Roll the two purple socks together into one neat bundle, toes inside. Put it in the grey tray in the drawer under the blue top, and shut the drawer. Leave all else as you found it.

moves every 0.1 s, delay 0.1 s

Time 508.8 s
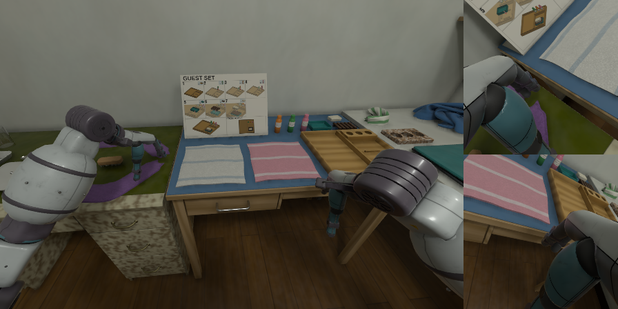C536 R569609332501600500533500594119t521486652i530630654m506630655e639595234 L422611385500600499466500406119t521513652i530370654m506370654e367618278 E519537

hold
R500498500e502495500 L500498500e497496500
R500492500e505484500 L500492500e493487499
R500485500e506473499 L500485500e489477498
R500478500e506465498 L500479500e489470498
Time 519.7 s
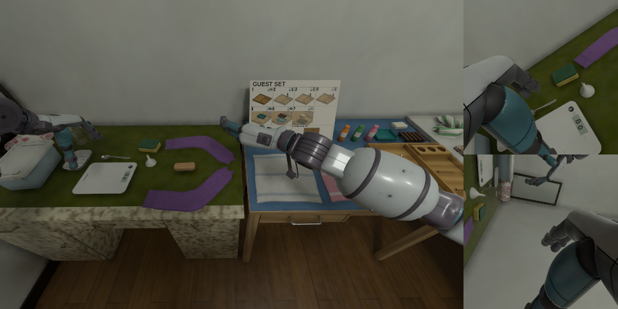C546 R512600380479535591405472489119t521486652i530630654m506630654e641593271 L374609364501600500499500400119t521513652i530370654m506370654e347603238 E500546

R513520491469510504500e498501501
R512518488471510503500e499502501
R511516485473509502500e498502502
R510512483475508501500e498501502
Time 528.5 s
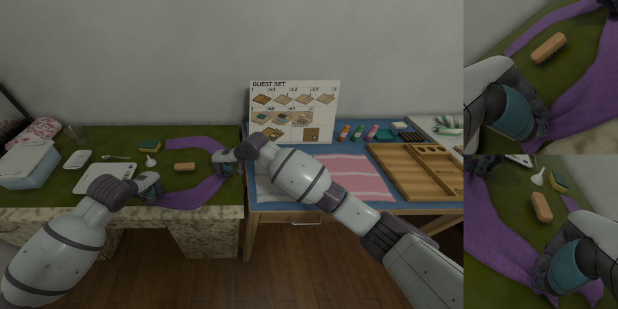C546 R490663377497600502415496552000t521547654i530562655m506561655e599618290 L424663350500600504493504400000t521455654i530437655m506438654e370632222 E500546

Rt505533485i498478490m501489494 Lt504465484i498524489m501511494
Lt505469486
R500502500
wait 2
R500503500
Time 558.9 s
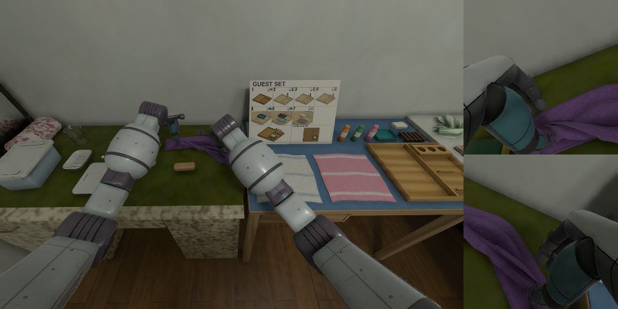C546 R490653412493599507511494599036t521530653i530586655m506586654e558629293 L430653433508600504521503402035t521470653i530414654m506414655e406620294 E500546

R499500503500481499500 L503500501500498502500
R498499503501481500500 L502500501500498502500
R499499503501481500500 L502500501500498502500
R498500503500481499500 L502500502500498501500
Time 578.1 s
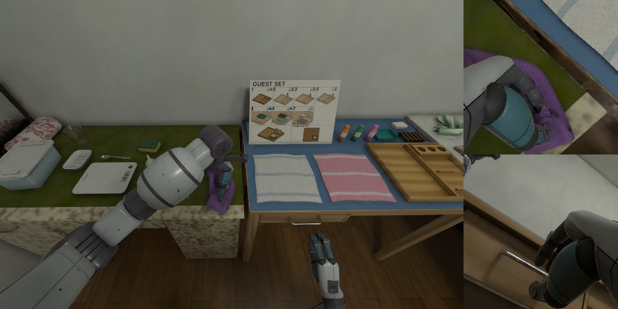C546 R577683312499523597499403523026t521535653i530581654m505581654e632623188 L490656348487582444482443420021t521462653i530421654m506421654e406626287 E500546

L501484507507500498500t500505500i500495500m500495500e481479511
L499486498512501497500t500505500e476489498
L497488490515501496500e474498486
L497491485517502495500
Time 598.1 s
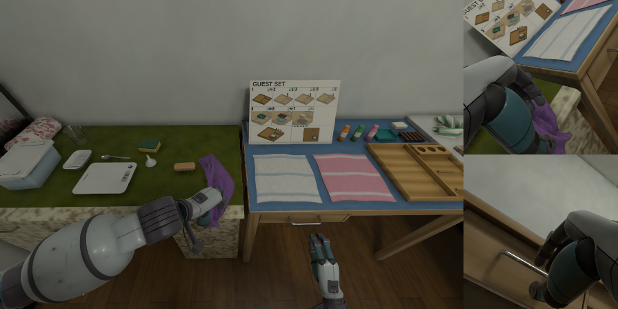C546 R577683312499523597499403523026t521535653i530581654m505581654e632623188 L484649325509599515448517416052t521479653i530406654m506406655e359615249 E500546

L499496502504482498500
L499496502504483498500
L499497502503488498500
hold
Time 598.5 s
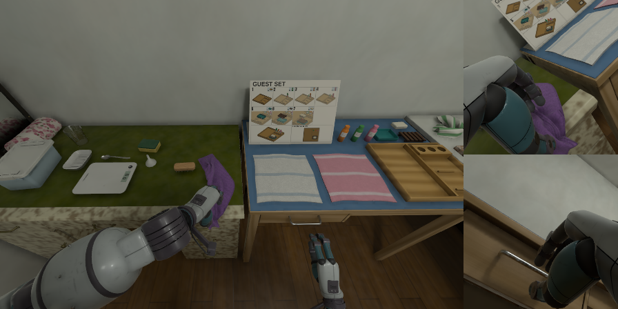C546 R577683312499523597499403523026t521535653i530581654m505581654e632623188 L483648327508597522470523407052t521479653i530406654m506406655e365623244 E500546

hold
hold
hold
L499505494507499499500t500503500i500497500m500497500
L498509489514497498500t500505500i500495500m500495500
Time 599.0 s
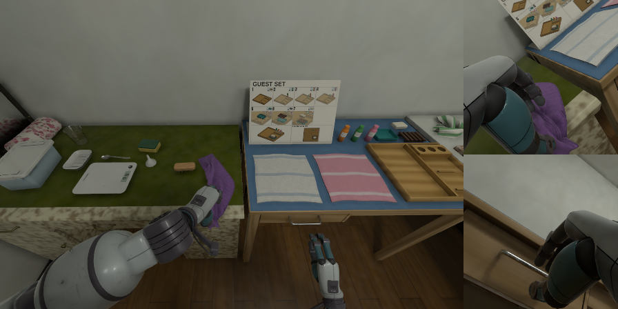C546 R577683312499523597499403523026t521535653i530581654m505581654e632623188 L483648327508597523472524407052t521479653i530406654m506406655e367625243 E500546

L498512484518496496500
L498511484519496496500e498507450
L498513485519497496500
L498513486519497496500
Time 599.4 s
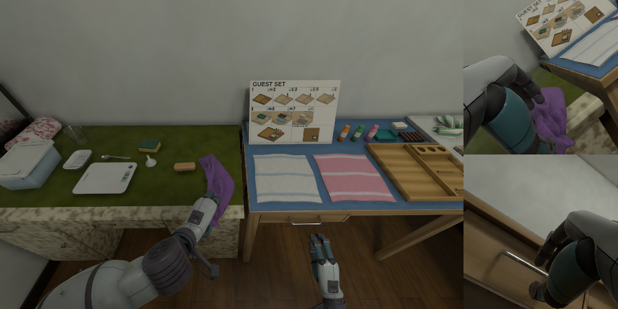C546 R577683312499523597499403523026t521535653i530581654m505581654e632623188 L482651323510590543478544413062t521483653i530401654m506401655e366628226 E500546

L498514486518497496500
L498513485518496496500
L498515487519497497500e513507457
L499518489519497497500e514506466
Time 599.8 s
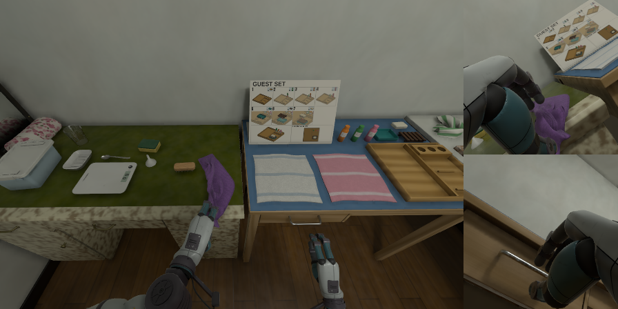C546 R577683312499523597499403523026t521535653i530581654m505581654e632623188 L480655318512576564485565426062t521483653i530401654m506401655e368630206 E500546

L499522491519499497500
L500525493519500497500
L500527495518500497500
L500525498518500497500
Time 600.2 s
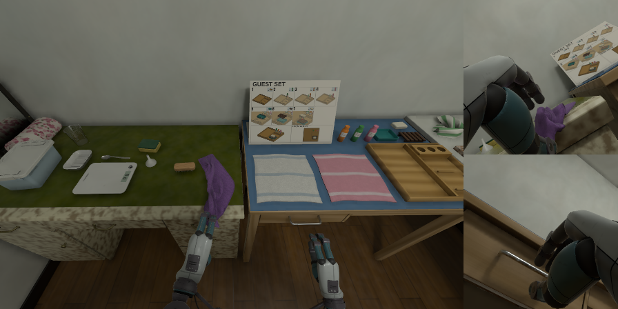C546 R577684312499523597499403523026t521535653i530581654m505581654e632623188 L480662315513556582490583445062t521483653i530401654m506401655e373633196 E500546

L502518507514501497500
L503512516508501499500
L504505524503500500500
L504502524
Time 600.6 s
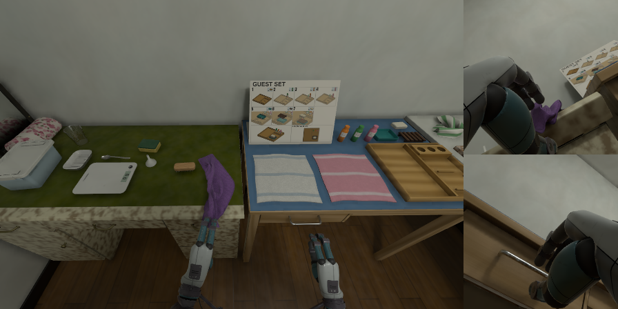C546 R577684312499523597499403523026t521535653i530581654m505581654e632623188 L481669318515538591493593463062t521483653i530401654m506401655e377636201 E500546

L504500524500500500500
L503500522t500496500i500502500m500502500
L502498515497500500500t500493500i500505500m500505500
L501496507495500501500m500505500
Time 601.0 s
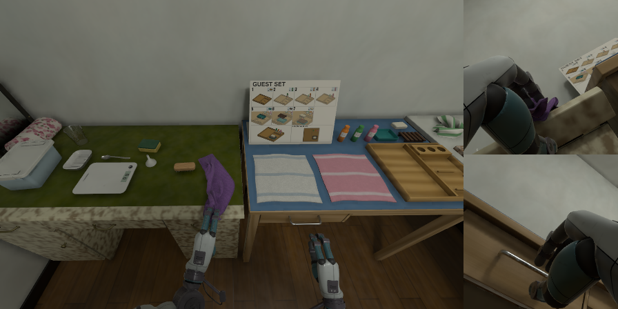C546 R577684312499523597499403523026t521535653i530581654m505581654e632623188 L482670328515537592493593464061t521483653i530401654m506401655e381640206 E500546

L500494501494500501500t500495500i500505500m500505500
L500494500494500501500t500496500i500505500m500505500
L500494500494500501500i500505500m500505500
L500494500495500501500t500496500i500505500m500505500
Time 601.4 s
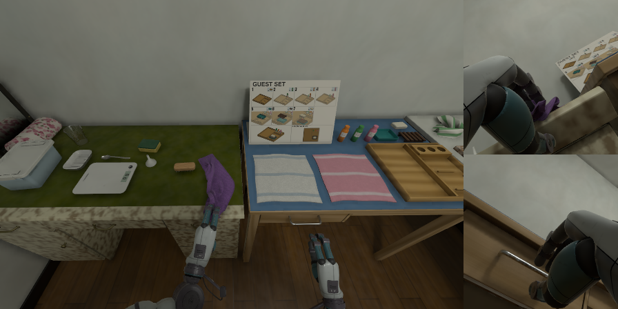C546 R577684312499523597499403523026t521535653i530581654m505581654e632623188 L482668330515544589492590457048t521476653i530407654m506408655e381639205 E500546

L500495500495500501500t500496500i500504500m500505500
L500494500494500501500t500496500i500504500m500505500
L500494500494500501500t500496500i500504500m500505500
L500494500494500501500t500495500i500504500m500505500
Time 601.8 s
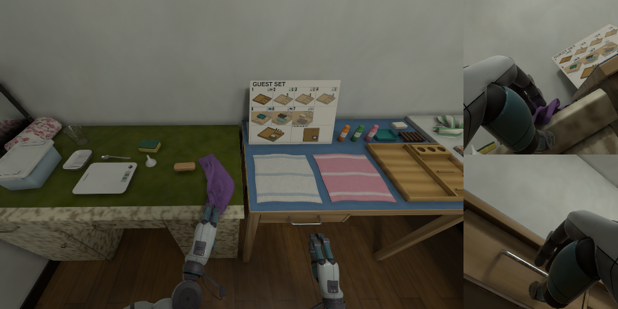C546 R577684312499523597499403523026t521535653i530581654m505581654e632623188 L482666329514551585490586450038t521472653i530413654m506414655e380639203 E500546

L501495500495500501500t500495500i500504500m500505500
L500494500495500501500t500495500i500504500m500505500
L500494500495500500500t500501500i500504500m500505500
L500494500494500500500i500504500m500505500
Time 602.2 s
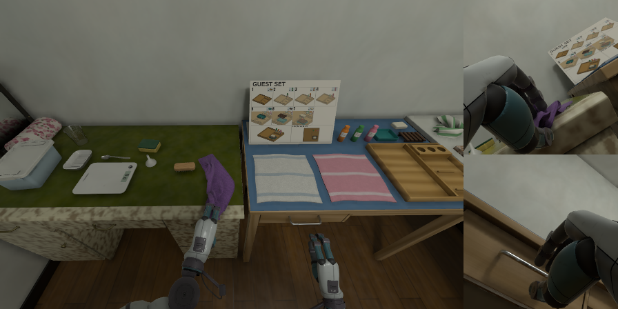C546 R577684312499523597499403523026t521535653i530581654m505581654e632623188 L483664329513558581489582443027t522467654i530418654m506420655e380638202 E500546

L500494500494500501500i500505500m500505500
L500494500494500501500i500505500m500505500
L500497499494500501500i500505500m499505500
L500500499494500501500i500505500m499506500
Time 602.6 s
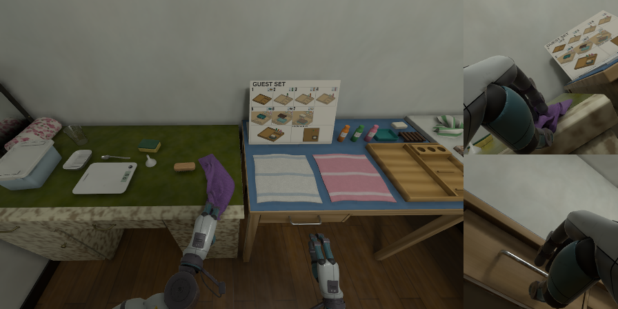C546 R577684312499523597499403523026t521535653i530581654m505581654e632623188 L482662329513564576489577437023t521469654i530424655m506426655e379638203 E500546

L500502499495499501500i500505500m500506500
L500502499495499501500i500505500m500506500
L500502499494500501500i500505500m500506500
L499502499494500501500i500505500m500506500
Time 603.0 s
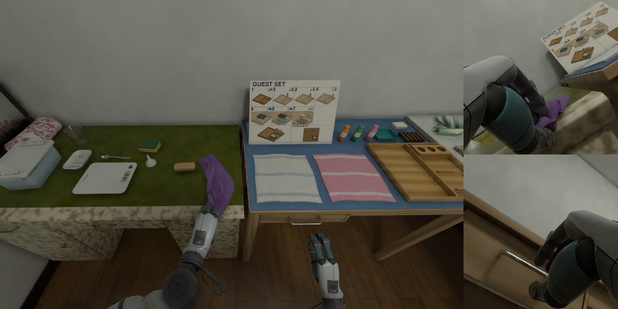C546 R577684312499523597499403523026t521535653i530581654m505581654e632623188 L482663328511570570488571431017t521469654i530429655m506433655e379638204 E500546

L499501500494500501500i500505500
L500500500495500501500i500506500
L500500500497500501500i500506499m500501499
L500501500t500489498i500504498m500503498
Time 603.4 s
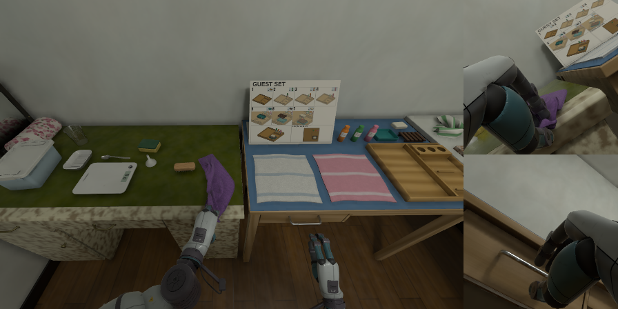C546 R577684312499523597499403523026t521535653i530581654m505581654e632623188 L482663328510576565487566426012t522469654i530435655m506439655e377637207 E500546

Lt501481496i500507496m501505497
Lt502477494i499509495m501506497
hold
hold
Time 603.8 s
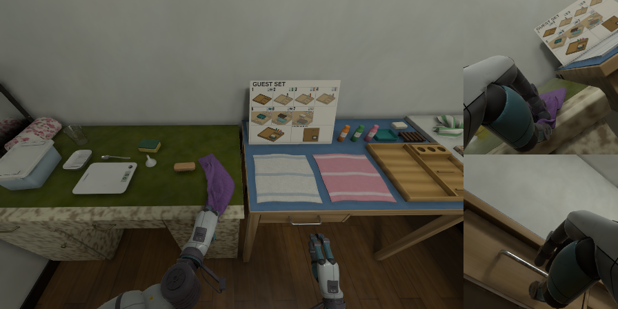C546 R577684312499523597499403523026t521535653i530581654m505581654e632623188 L482664328510576564487565425000t522459652i529439653m506443653e377637207 E500546

Li500510497
hold
L500496500496500500500t502484495i500511496
L499490500489500501500
L499485500483500502500
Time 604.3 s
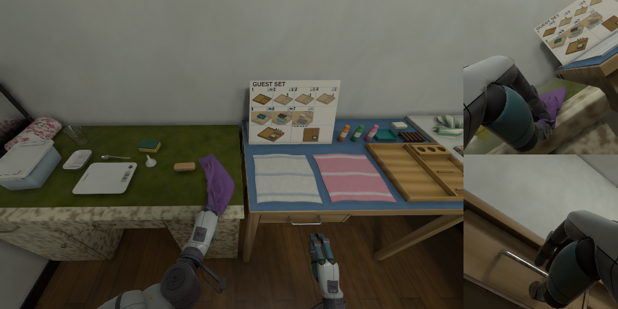C546 R577684312499523597499403523026t521535653i530581654m505581654e632623188 L482663328510577563487563424000t521459652i530440654m506443653e377637208 E500546

L500485499481500503500
L501486499481500503500
L501486500481500503500e501498541
L501488502481500504500
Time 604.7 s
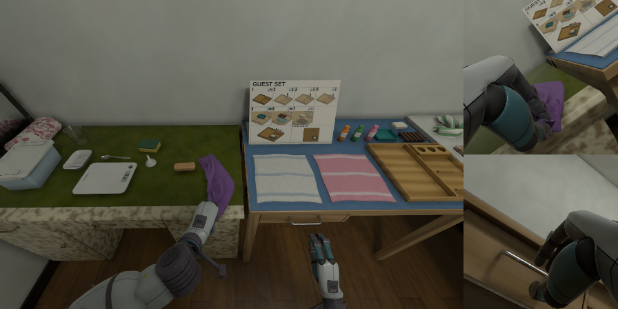C546 R577684312499523597499403523026t521535653i530581654m505581654e632623188 L482658327507590543485543411000t521459652i529440654m506443653e375636220 E500546

L500492505481501504500
L501494507481501504500
L501494507481501503500
L502494507481500503500
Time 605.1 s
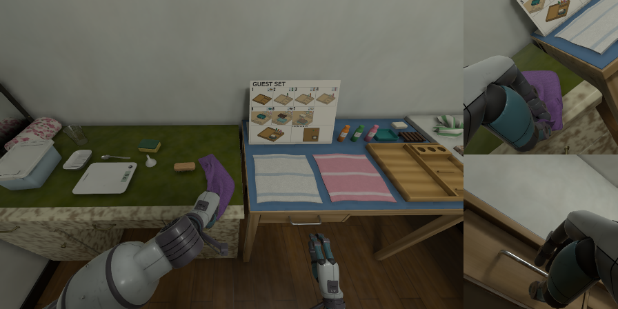C546 R577684312499523597499403523026t521535653i530581654m505581654e632623188 L482655327503598518483518403000t521459652i529440654m506443653e378635236 E500546

L501495508481500504500
L502496509481501504500e519498542
L502496510481501504500
L502498512481500504500
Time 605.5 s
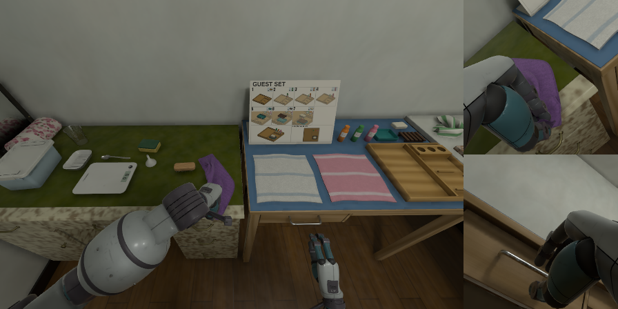C546 R577683312499523597499403523026t521535653i530581654m505581654e632623188 L483653329498600492481492402000t521459652i529440654m506443653e385635251 E500546

L503499515481500504500
L504501517481501504500
L504501517481501504500e522491538
L505503518483501504500e514484539
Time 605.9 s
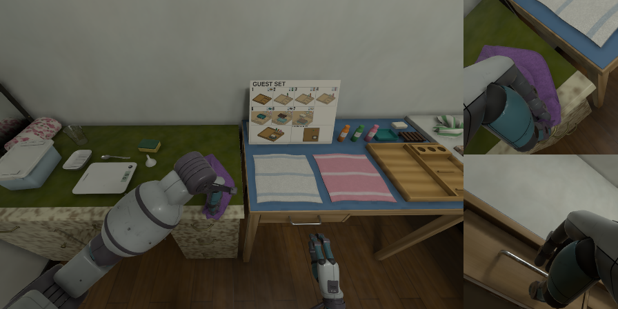C546 R577683312499523597499403523026t521535653i530581654m505581654e632623188 L484652333493594466481466408000t521459652i529440654m506443653e394634266 E500546

L505506521484501503500e509479540
L506510523487501502500e505476537
L506515525492501502500e499474533
L505513520497500501500t502485496i500508497m500500499e496478524
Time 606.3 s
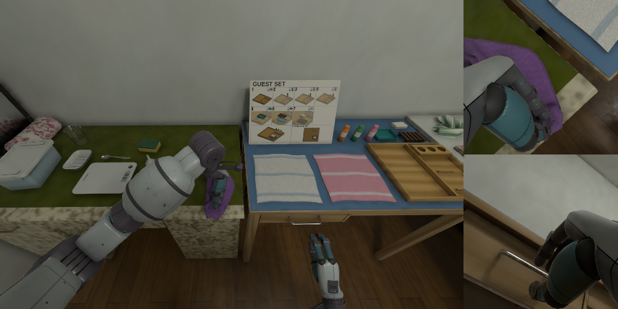C546 R577683312499523597499403523026t521535653i530581654m505581654e632623188 L486654339488583446481445419000t521459652i529440654m506443653e399627282 E500546

L502508510t501492499i500498500m499492501
Lt500501500i500486501m499487500
L500500500501500499500t500504501i500483501m500486501
Lt500507501i500484500m500485502
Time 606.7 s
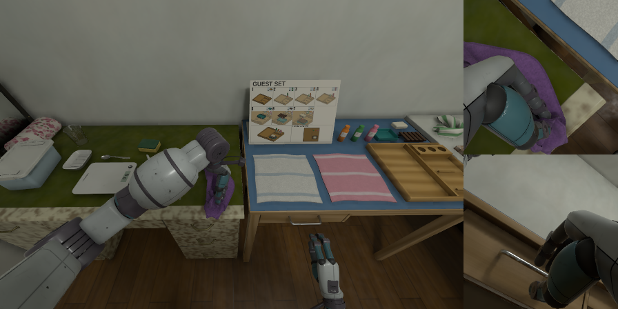C546 R577683312499523597499403523026t521535653i530581654m505581654e632623188 L487658344487581443482442421000t522456652i530436654m506437653e399621288 E500546

Li500492500
Lt500502501i500498500
hold
Lt500499500
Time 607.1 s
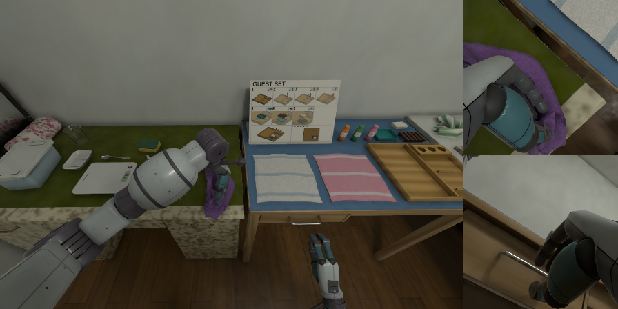C546 R577683312499523597499403523026t521535653i530581654m505581654e632623188 L488658345487582444481442420021t521463654i530421655m506422655e398621288 E500546

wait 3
L501496503t500503500i500497500m500496500e498494505
L502490509t500505500i500495500m500493500e497484515
L503484514t500503500i500498500m500497500e498480519
L504483514501500500500t500505500i500496500m500496500e501485516
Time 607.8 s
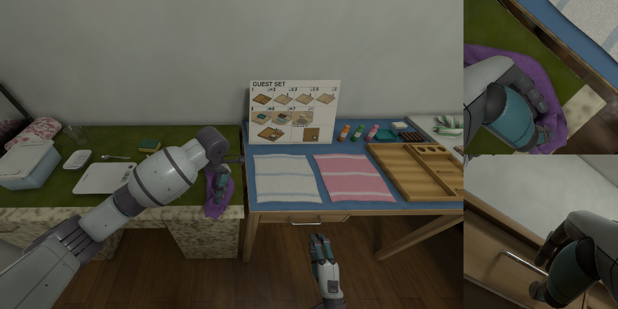C546 R577683312499523597499403523026t521535653i530581654m505581654e632623188 L488656346487582444481443420025t521464653i530419655m506419655e398619291 E500546

L504483509506501498500t500507500i500494500m500495500
L501485500512501496500t500507500i500493500m500493500
L497488491517501495500
L496490487519501495500m500498500
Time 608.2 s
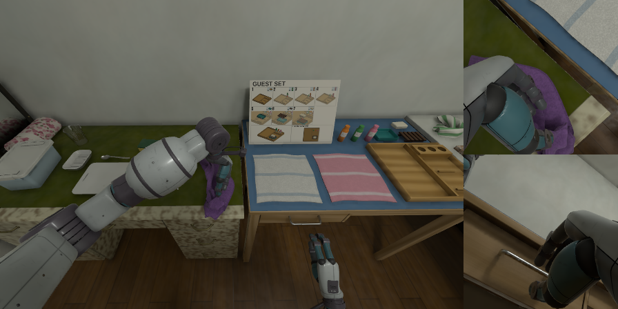C546 R577684312499523597499403523026t521535653i530581654m505581654e632623188 L489649350488586451479449416038t521471653i530413655m506413655e395615293 E500546

L497491487519502495500
L497492487518502495500
L496492487518502495500
L496492486518502495500
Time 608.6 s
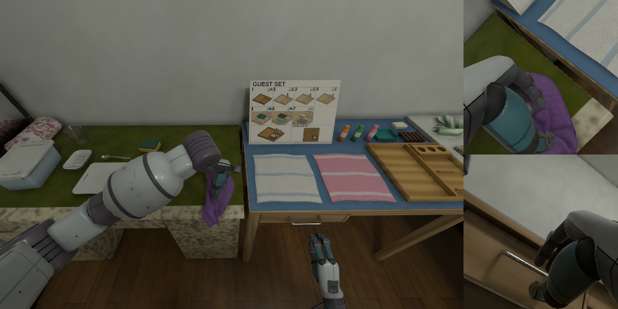C546 R577683312499523597499403523026t521535653i530581654m505581654e632623188 L488646346494597476475475407042t521473653i530411655m506411655e385616283 E500546

L496493486518502495500
L497493486518502495500e476501471
L498494490515501496500e481500477
L499497495
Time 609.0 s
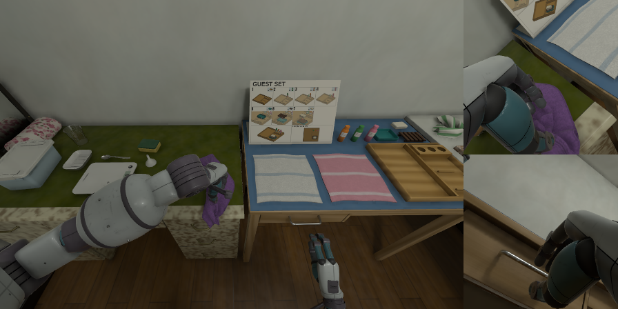C546 R577683312499523597499403523026t521535653i530581654m505581654e632623188 L487643342500600501472501404042t521473653i530411655m506411655e375617272 E500546

hold
hold
hold
L500510507499500500500t500499500i500501500m500501500
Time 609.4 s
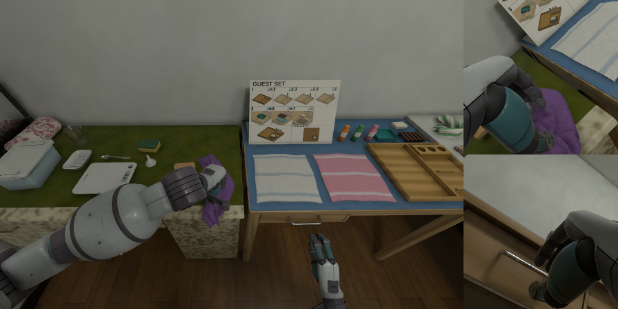C546 R577683312499523597499403523026t521535653i530581654m505581654e632623188 L486642341502600508472508405042t521473653i530411655m506411655e373617269 E500546

L501520514498500501500
L502527518497500501500
L502526517497500501500
L501524511498500500500
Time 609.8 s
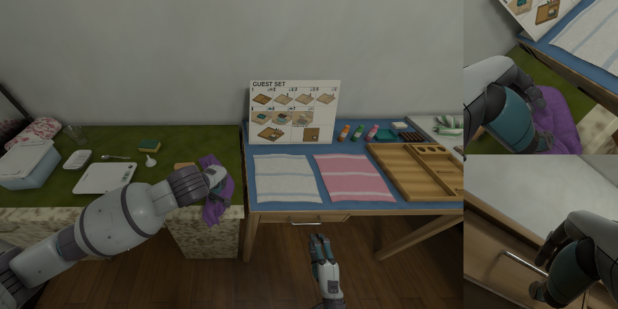C546 R577683312499523597499403523026t521535653i530581654m505581654e632623188 L487648346501600505471506404040t521472653i530412655m506411655e375619270 E500546

L500520506499500500500
L500519502
L500518501e500502496
L500512500
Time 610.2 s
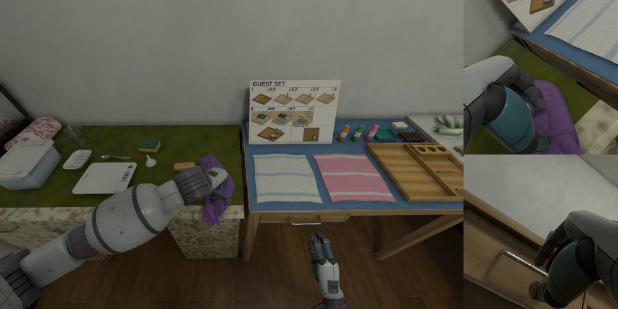C546 R577683312499523597499403523026t521535653i530581654m505581654e632623188 L487657349501600503471503404040t521472653i530412655m506411655e377621269 E500546

L499504500
hold
L500500500
hold
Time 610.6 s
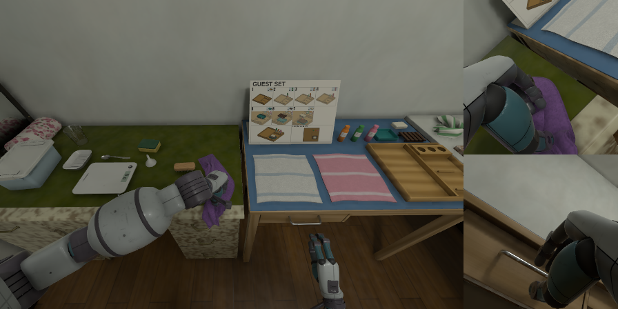C546 R577683312499523597499403523026t521535653i530581654m505581654e632623188 L487660349501600503471503404040t521472653i530412655m506411655e376621268 E500546

hold
Lt500501500
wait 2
L500501500
L500502500
hold
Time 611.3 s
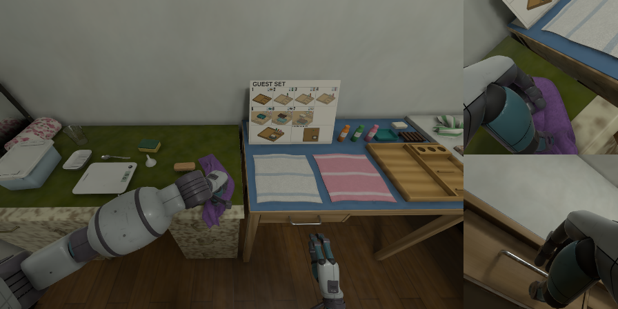C546 R577683312499523597499403523026t521535653i530581654m505581654e632623188 L487660349501600503471503404041t521473653i530412655m506411655e376621268 E500546

L500502500
L500502500
L500502499
L498502495
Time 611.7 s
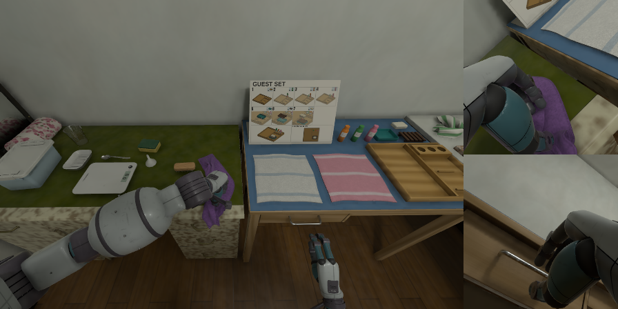C546 R577683312499523597499403523026t521535653i530581654m505581654e632623188 L487661349501600503471503404040t521472653i530412655m506411655e376621268 E500546

L497502491
L496502488
L496502487
L496502486
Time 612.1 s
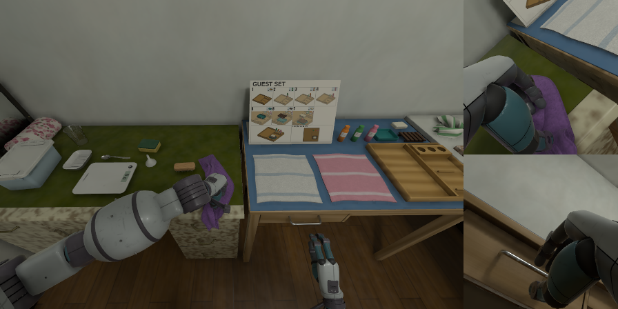C546 R577683312499523597499403523026t521535653i530581654m505581654e632623188 L486661345501600503471503404039t521471653i530412655m506411655e375621266 E500546

L497502488
L498502492t501502501
hold
hold
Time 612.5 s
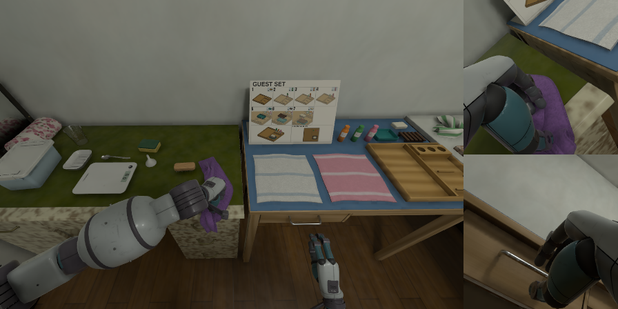C546 R577683312499523597499403523026t521535653i530581654m505581654e632623188 L485661342501600503472503404039t521471653i530412655m506411655e373621263 E500546

hold
Lt500503500
Lt500504500
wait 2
L500489499t500506500i500497500m500497500
L500479498501500500500t501511500i500493500m500494500
L499476491506499499500t500513500i500490500m500491500
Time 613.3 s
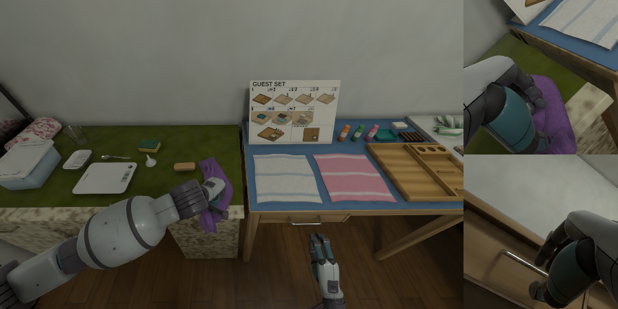C546 R577683312499523597499403523026t521535653i530581654m505581654e632623188 L485660341501600503471503404042t521474653i530411655m506411655e373621263 E500546

L497481482510498498500t500507500i500492500m500492500
L495489474514497496500t500502500
L495495471516497496500t500499500e483504460
L494501470517497496500e484505455
